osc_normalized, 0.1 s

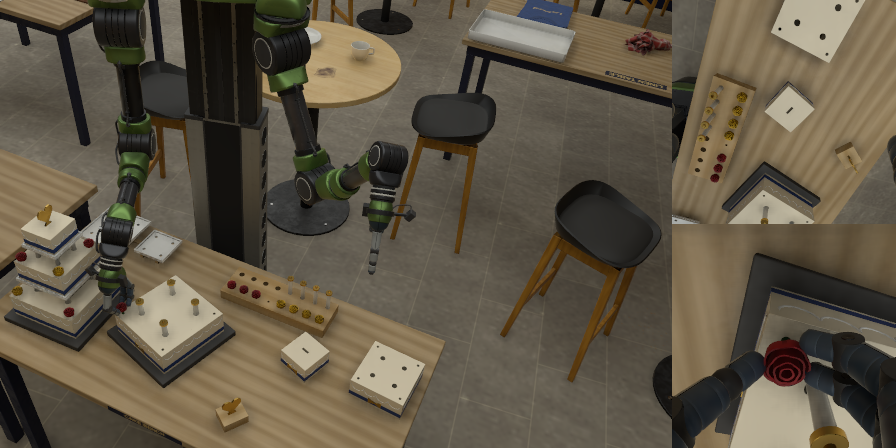R 495 -139 854, -1 8 -100, -99 16 2, 21, tips 0 -20 145, 12 18 146, -12 19 146. L 440 550 1194, 0 0 -100, 100 4 0, 126, tips 0 75 145, 12 -74 147, -12 -74 147. Base. Camera 1623 569 2293, -75 -8 -66, -17 98 7

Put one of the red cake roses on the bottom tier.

[0.000, 0.000, -0.017, 0.000, 0.000, 0.000, 0.89, 0.000, 0.000, 0.000, 0.000, 0.000, 0.000, 0.000, 0.000, 0.000, 0.000, 0.000, 0.000, 0.000, 0.000, 0.000, -1.00, 0.000, 0.000, 0.000, 0.000, 0.000, 0.000, 0.000, 0.000, 0.000, 0.000, 0.000, 0.000]
